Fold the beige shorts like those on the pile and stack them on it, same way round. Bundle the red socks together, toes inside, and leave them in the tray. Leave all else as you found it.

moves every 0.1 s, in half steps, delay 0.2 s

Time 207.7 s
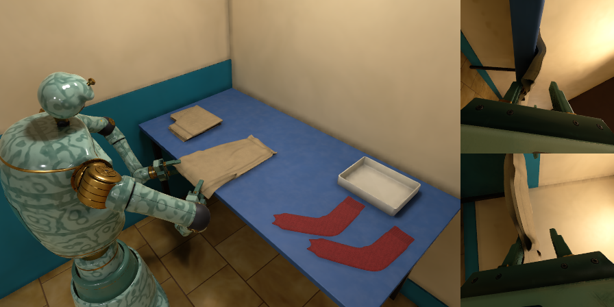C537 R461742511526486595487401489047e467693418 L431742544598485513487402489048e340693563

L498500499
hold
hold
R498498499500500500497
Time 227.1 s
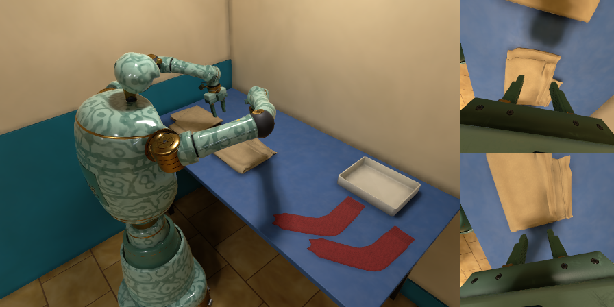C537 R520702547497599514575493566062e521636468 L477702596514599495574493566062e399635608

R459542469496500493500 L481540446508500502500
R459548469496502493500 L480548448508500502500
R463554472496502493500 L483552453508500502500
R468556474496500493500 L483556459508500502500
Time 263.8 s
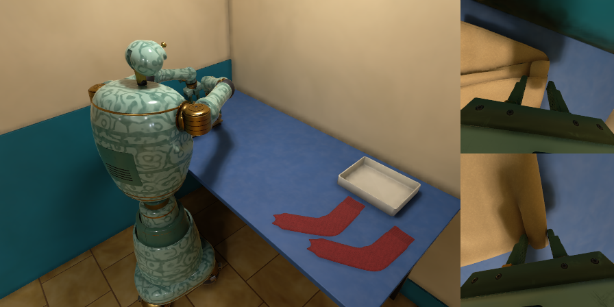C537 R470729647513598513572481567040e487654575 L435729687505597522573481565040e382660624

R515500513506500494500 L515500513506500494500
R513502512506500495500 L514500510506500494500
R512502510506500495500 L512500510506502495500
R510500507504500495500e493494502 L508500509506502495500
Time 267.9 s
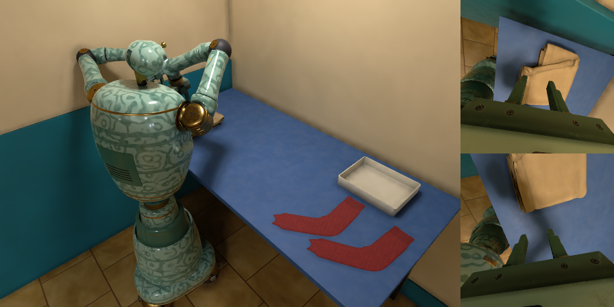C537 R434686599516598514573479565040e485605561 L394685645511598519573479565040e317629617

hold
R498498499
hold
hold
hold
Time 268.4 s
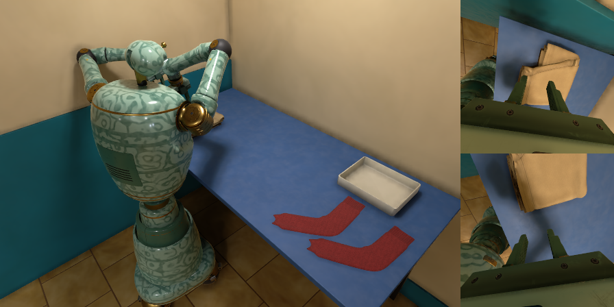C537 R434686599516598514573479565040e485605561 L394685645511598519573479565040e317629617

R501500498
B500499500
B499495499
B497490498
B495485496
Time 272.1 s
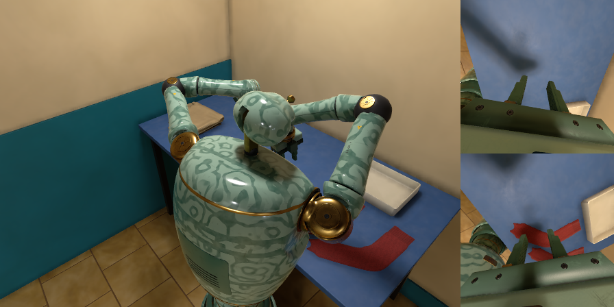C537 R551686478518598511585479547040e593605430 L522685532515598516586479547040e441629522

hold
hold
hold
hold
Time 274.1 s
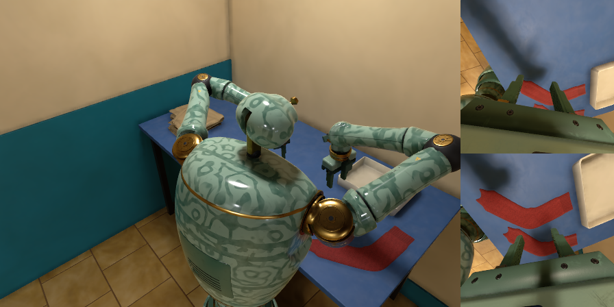C537 R592692455510599507585488551055e627616396 L540694490511599504598489516054e472625522

R580520472496498505500 L538520424500518500500
R578522476496498505500 L538522424499518502500
R580522478497498503500 L539522426499518502500
R579524480497498503500 L539524428499518502500
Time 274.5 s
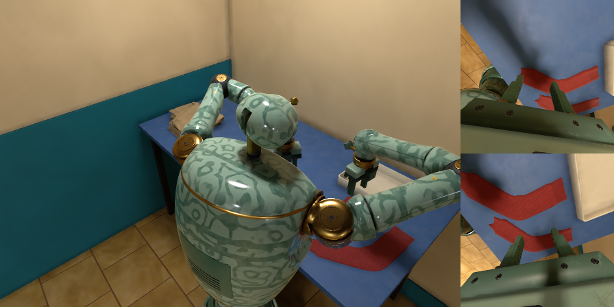C537 R611696448506600504584493553055e634627379 L549699472509600501600491501054e494625517

R576526484496498505500 L538522430500518500500
R574526489496498505500 L536522431500518500500
R571526493497498503500 L534522437500516500500
R569526494497498503500 L533522441498514501500
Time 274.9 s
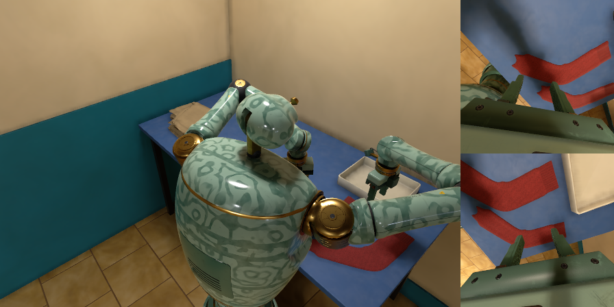C537 R628702445501600502584498555055e636633373 L557704457507600500599493488054e510628508

R564526495497498503500 L532520443498514501500
R559524497497498503500 L531518447500514500500
R555524498 L527516452500512500500
R551522499499498502500 L526516458500510500500
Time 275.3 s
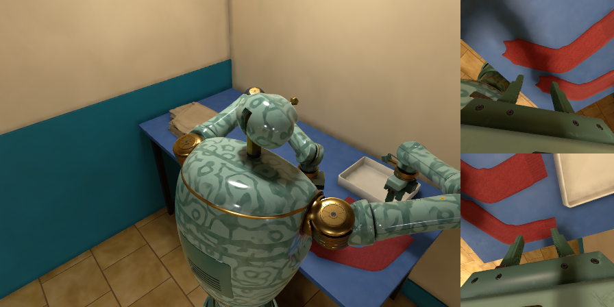C537 R642708443498600499583502556055e637638374 L564709444505600499597495478054e521633500

R544520501499498502500e501510517 L522516463500510500500
R537516501498500501500e500504521 L518512468500508500500
R523508501 L510506480
R506502500500500500500
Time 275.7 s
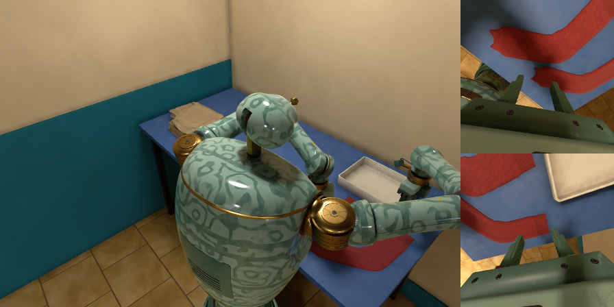C537 R651712443496600498582505557055e637640376 L569712437505600499596495471054e526636494

hold
hold
R504514495500500500485 L508514488500502500486
R507532490500498500500 L516530476
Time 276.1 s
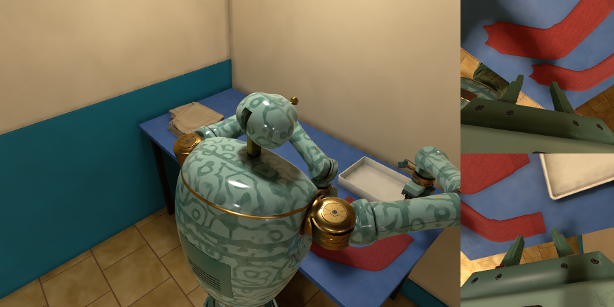C537 R654713443495600497582506557055e637641378 L570713434505600499595495470054e528637492

R511548485498498501500 L521546467501502502500
R511556485498498501500 L523552467501502504500
R507562485499496502500 L520560470501502504500
R505566489499496502500 L513566477501502502500e515574473
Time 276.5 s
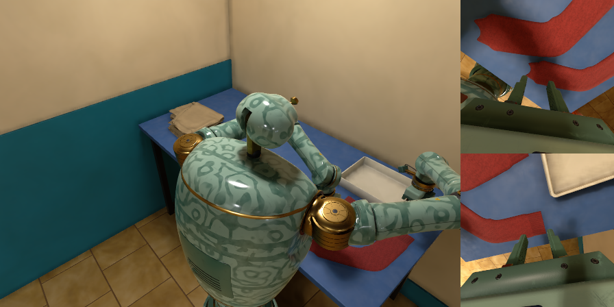C537 R656719441495600496581506558040e637644378 L573719430504600499595496469040e531641487

R502564492 L507566485501502502500e505592485
R501560498 L502564494e496584493
R500552500 L500556500e494568494
R500542500500498500500 L498546499e491558495
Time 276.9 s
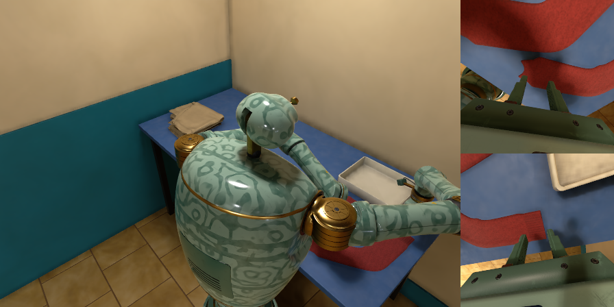C537 R657733439493600495580508560040e637650380 L577732425500600500594500467040e535656481

R499524498 L498528501e492538500
hold
hold
hold
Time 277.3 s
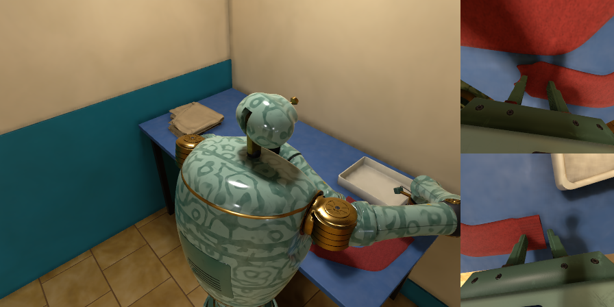C537 R657742439493600495579509560040e637655382 L577742425500600500594500467040e533668480

hold
R500500500 L500500500
R500502500 L498502499
L498504499
R498504499
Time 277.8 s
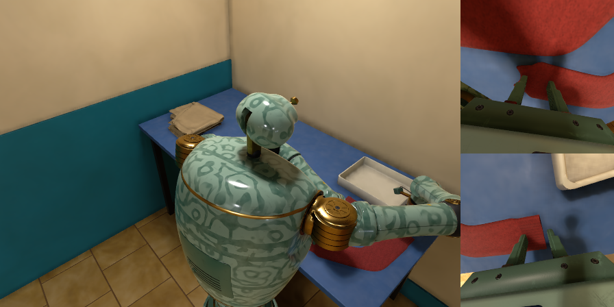C537 R657742439493600495580509560040e637655382 L577742425501600500594499467040e533668481

R498504499 L500502500
R498504499 L501502498
L499504498
R498502499 L498504499
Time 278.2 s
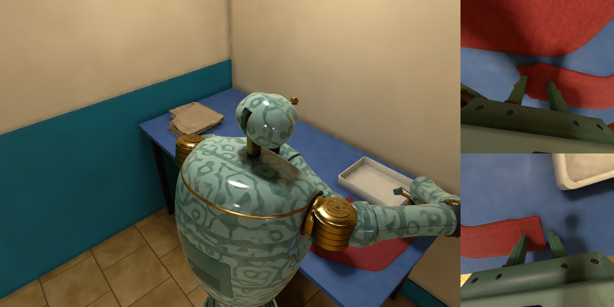C537 R657743439493600495580509560040e637656382 L577742425500600500594499467040e533668480

R498502499
R500504500 L500502500
R500504500 L500504500
hold
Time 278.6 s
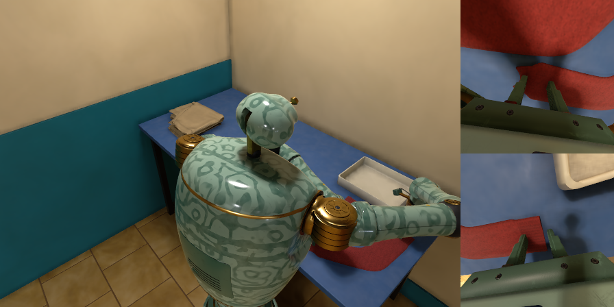C537 R657744439493600495579509560040e637656382 L577743425500600500594499467040e533669480

hold
L500500500
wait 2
L500500500
L500502500
hold
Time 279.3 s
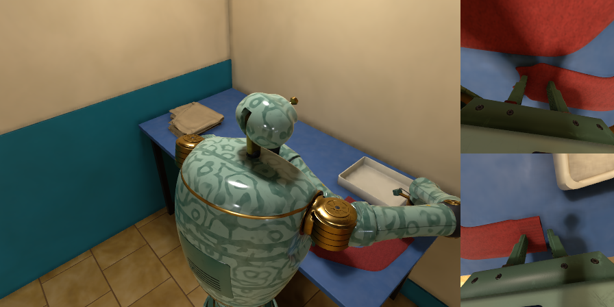C537 R657744439493600495580508560040e637656382 L576744425501600500594499467040e533669480

L500502500
L500504500
hold
L500504500
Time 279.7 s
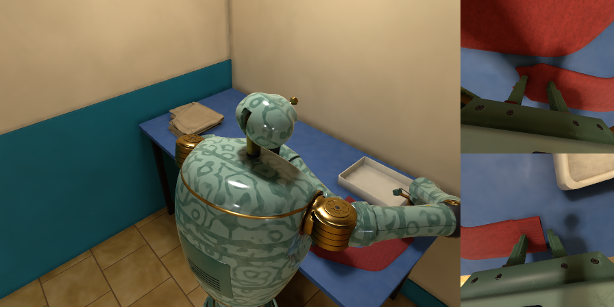C537 R657744439493600495580508560040e637656382 L576744425501600500594499467040e533670480

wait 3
L500502500
hold
hold
R498504499500500500497 L500502500500500500497
R497504497 L502502499
R495502496500500500497 L504504499500500500497
R495502496 L504502499
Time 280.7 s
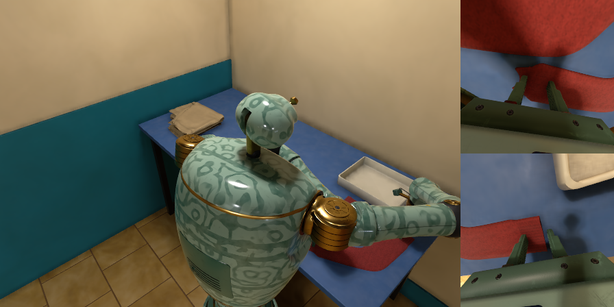C537 R657744439494600495580508560037e637656382 L577745425501600500594499467038e533670480

R494502494498500501497 L502502499500500500497
R494502494 L505502497
R494502494499500502497 L505502497500500500497
R494502494
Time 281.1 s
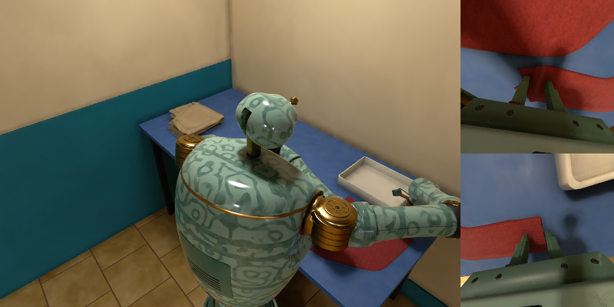C537 R657744439494600495580507560032e637656381 L577745425501600500594499467032e533670479

R494502494499500502497 L502504499500500500497
L504504499
R495502494498500499497 L505502497500500500497
R494502494
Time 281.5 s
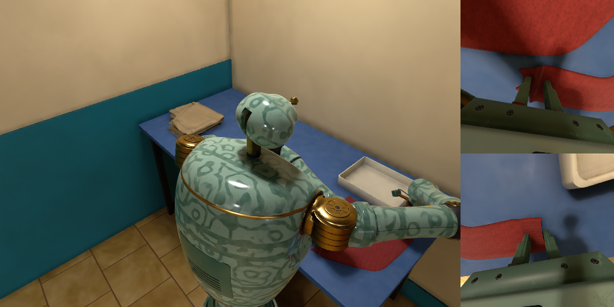C537 R656744438494600496580508560027e637656380 L578745425501600499594499467026e533670478

R494502494500500500497 L502502499500500500497
R494502494499500502500 L504502499
R495502496499500502497 L505504497500500500497
R495502496
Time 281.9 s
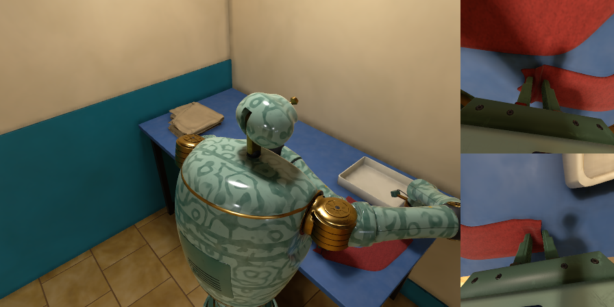C537 R655744437494600495580507560022e637656380 L579745424501600499594499467020e533670478

R495504496500500500497 L502502499500500500497
hold
R499502498498500501497 L500502500500500500497
hold
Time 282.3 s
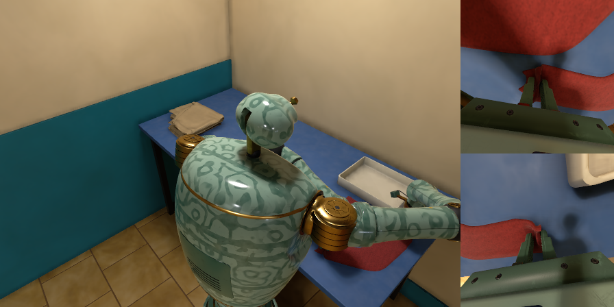C537 R654744437494600496580507560017e637655379 L580745424501600499594499467014e534671477

R500502500500500500497 L500504500502500501497
hold
R500502500500500500497 L498502499500500500497
hold
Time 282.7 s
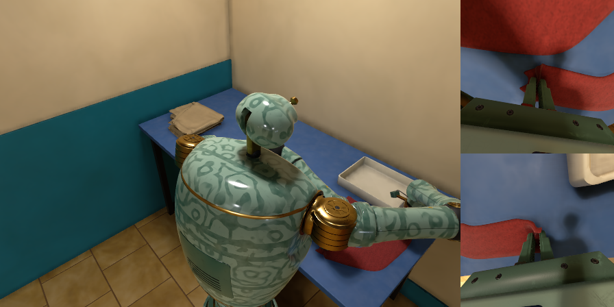C537 R654744437494600495580508560011e637656379 L580745424501600500594499467007e534670476

R500502500500500500497
Le496512499
R501504498500500500497 L500504500499500502497
hold
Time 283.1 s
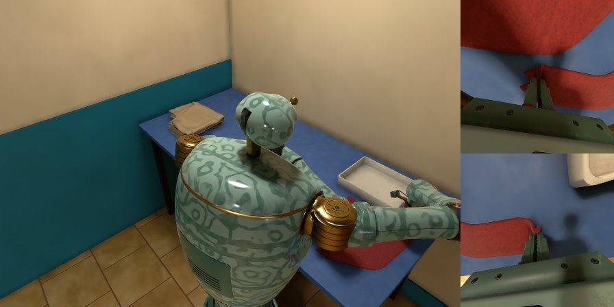C537 R654744437493600495580508560003e637655379 L580745424501600500594499467005e534671477

hold
R500502500 L500502500
R500494500 L498494501
R498486501 L498486501
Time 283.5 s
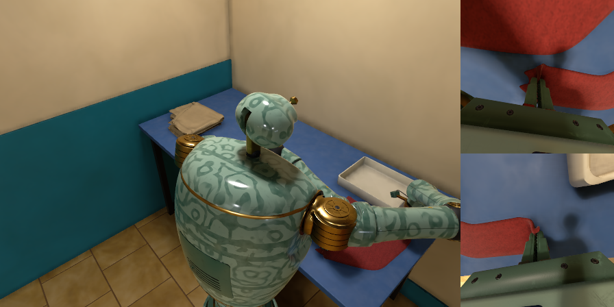C537 R654744437493600495580509560003e637656379 L580745424500600499594500467004e533672477

R497478503 L498480501
R496474505 L497478503
R496472505 L494476505
R494474506 L494476505
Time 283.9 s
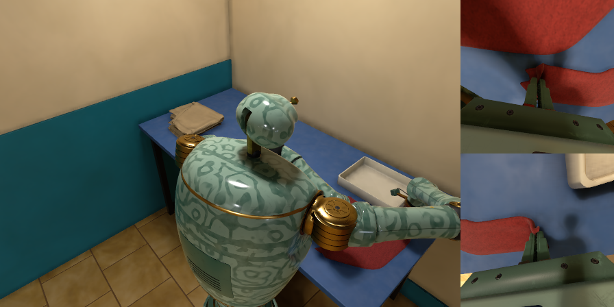C537 R653740437493600495580508560003e637654378 L580741424500600499594500467004e534669478

R491472510501498498500 L494474506499498502500
R490470514 L491472508
R486470517502498499500 L488472511500498500500
R485470521 L485472514
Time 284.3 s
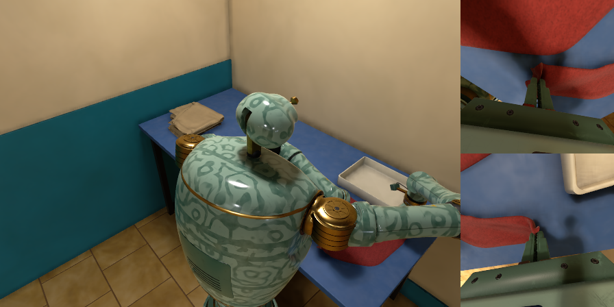C537 R652735439494600495579508561003e637651378 L579736426499600499595500468004e533666481

R483474522501498498500 L485472516502498501500
R480478525501498498500 L482474518
R479480527502496499500 L479480521500498500500
R477482528502496499500 L478482523500496500500
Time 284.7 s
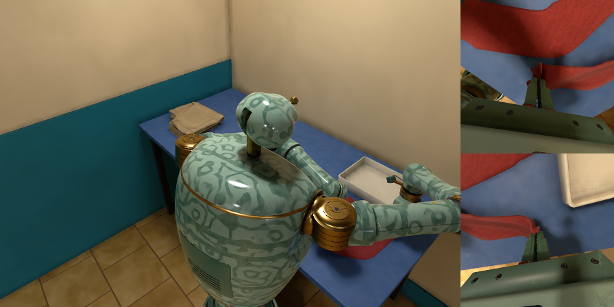C537 R649729444495600496579506562003e637649380 L575730429500600500595500469004e532661485

R474486532 L475484526
R473488534503498497500 L475486528499498502500
R472490535503498497500 L473488527499498502500
R472492535503496497500e495488530 L472492529500496500500
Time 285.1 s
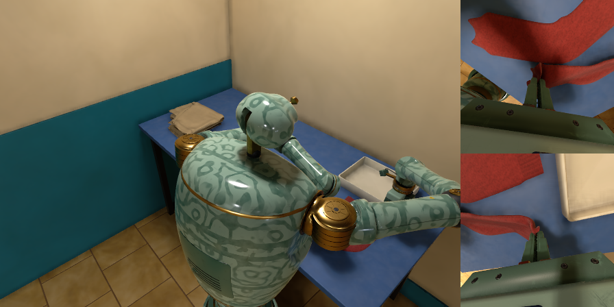C537 R644727449496600497577505563003e637647383 L571727434500600500596500471004e529659490

R472498535 L472498529500496500500
R473502534503498497500 L472504529500496500500
R473508534503498497500 L473508527
R472512531503496497500 L473512527500498500500
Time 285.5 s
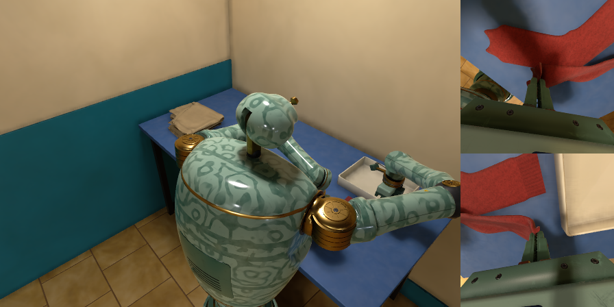C537 R639726457498600499576502565003e636646389 L566726440500600499596500473004e525657497

R474514532 L473516525499496502500
R475516532502498499500 L475516526
R479516529503496497500 L478516525502496501500
R478518525 L479518521
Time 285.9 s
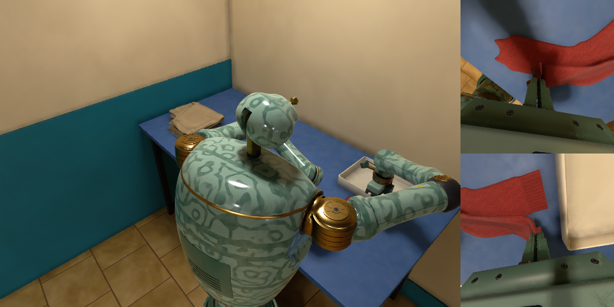C537 R633728464500600500575500566003e634647395 L560729445499600499597500475004e520658503

R478518523502498499500 L480520519
R480520523502498499500 L482520518500498500500
R483522522503498497500 L483522516
R483520520 L485522514500498500500
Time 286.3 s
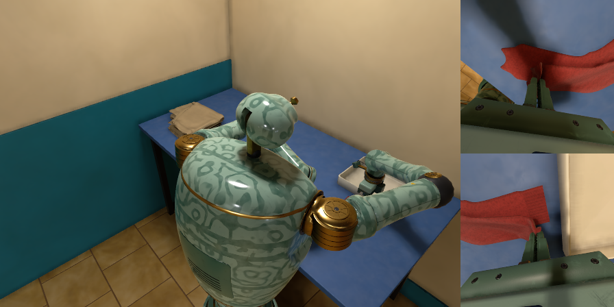C537 R629733470502600502574498568003e632650403 L556733451500600500597500477004e514661507

R486518519502498499500 L485520514500498500500
R486518517 L486518512
R487516515502498499500 L486516512500498500500
R487514515 L488514513
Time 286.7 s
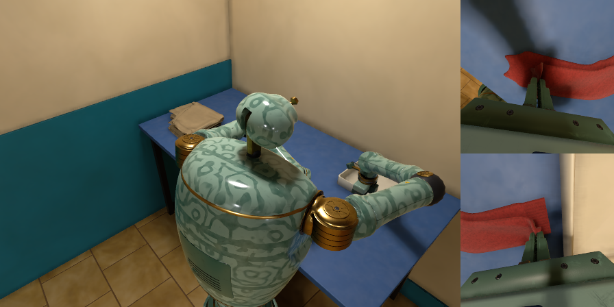C537 R626737474503600503573496569003e631652406 L553737453500600500598500478004e511663509

R488512513501498498500 L488512511
R490510512 L491510510
R494504506 L494504505500498500500
hold
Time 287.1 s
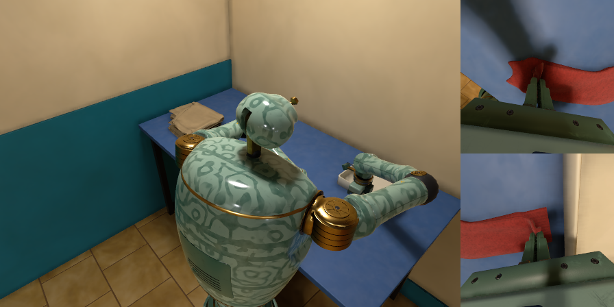C537 R623740477504600503572495569003e628655410 L551741456500600500598500478004e508666511

hold
hold
hold
R503500503500500500527 L494502500500500500540
R505502506 L489506501
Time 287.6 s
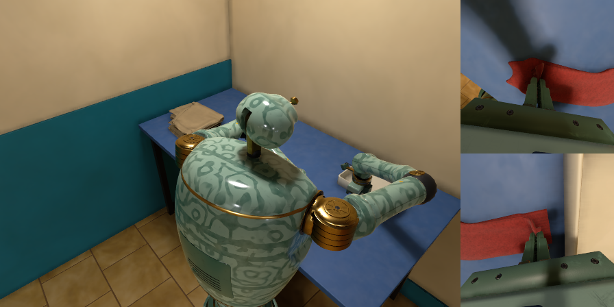C537 R623740477504600503572495569003e628655410 L550741456500600500598500479004e508666511

R506506506 L485508502
R506506506 L484508504
R506504506 L485508502
R505500506501500498500 L487506502502500499500
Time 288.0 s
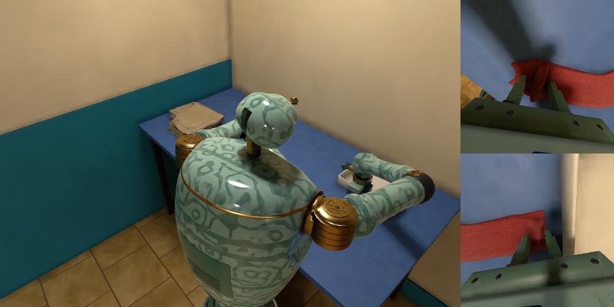C537 R624741478504600503572495569030e628656411 L548742457500600500598500479044e506666512

R503486503 L487502502
R502468501 L487498502
R500456500e504466493 L485494502498500499500
R498450499 L485494502499500498500
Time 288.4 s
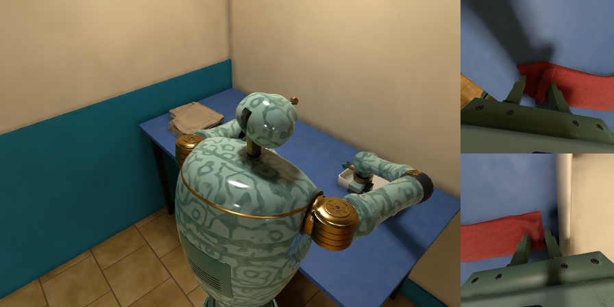C537 R625739480504600504572494569030e628655411 L545743457500600501598500479044e504667513

R499444498 L484492504500500494500
R503440490 L482492503498500493500
R506436479 L485490502498500493500
R509436465 L487490502498500493500
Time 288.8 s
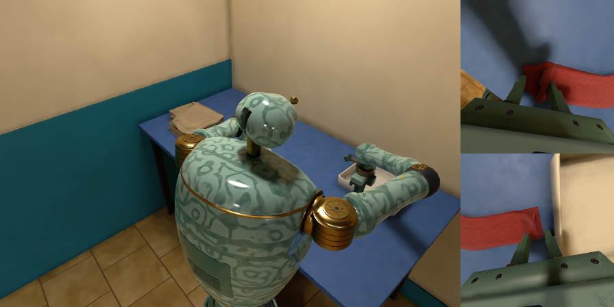C537 R625727479504600504572494569030e629648409 L542742458504600499598496479044e500666516

R512438454 L491490501500500494500
R516444446 L492492500499500496500
R518452443 L496494501
R518460443497502503500
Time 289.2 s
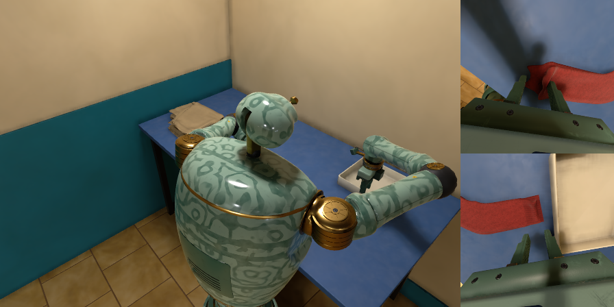C537 R628715470505600504572494569030e633640399 L540740458508600498597492479044e496666517

R520466441
R523470440497502503500
R525474439497504503500
R524478441495504503500
